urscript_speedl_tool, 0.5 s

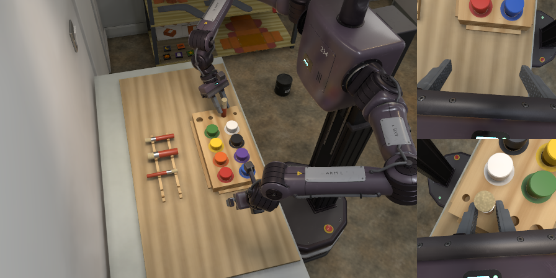R 62 1124 1048, 39 83 -41, -72 0 -69, 29. L 125 1058 603, -11 88 47, 97 0 24, 110. Base. Camera 1204, 0 78 62, 100 0 0

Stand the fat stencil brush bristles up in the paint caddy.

speedl(in_tool([-0.004, 0.056, -0.142, 0.08, -0.11, -0.19]), a=5) # right
rq_move(172) # right
speedl(in_tool([0.001, 0.001, 0.000, 0.00, 0.00, 0.00]), a=5) # left
rq_move(0) # left
set_base([0.000, 0.000, 0.000])
